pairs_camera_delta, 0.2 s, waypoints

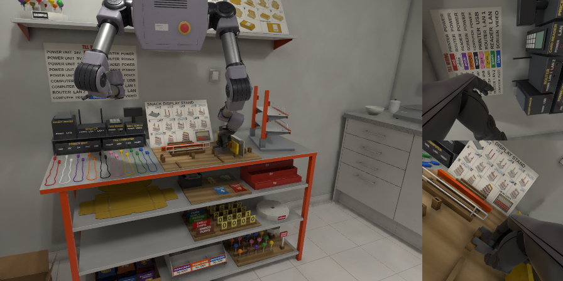R 65 42 1576, -6 94 33, -37 -33 87, 13, tips 15 33 124, 22 61 125, 5 61 125, -11 40 66, -27 37 59. L -635 -236 1406, -87 49 9, 18 49 -85, 96, tips 15 12 123, 26 -105 124, 5 -106 125, -16 -106 122, -40 -102 103. Base. Camera 555, 2 -96 -29

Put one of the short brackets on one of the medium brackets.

R: position x=+0 y=+0 z=+0 rotation rx=-0.1 ry=+0.0 rz=-0.1 grip=+1 thumb thumb_x=+0 thumb_y=+0 thumb_z=+0 index index_x=+0 index_y=-1 index_z=+0 middle middle_x=+0 middle_y=-1 middle_z=+0 ring ring_x=+0 ring_y=+0 ring_z=+0 little little_x=+0 little_y=+0 little_z=-1 | L: position x=+0 y=+0 z=+0 | base forward=+0 left=+0 turn_left=+0.0
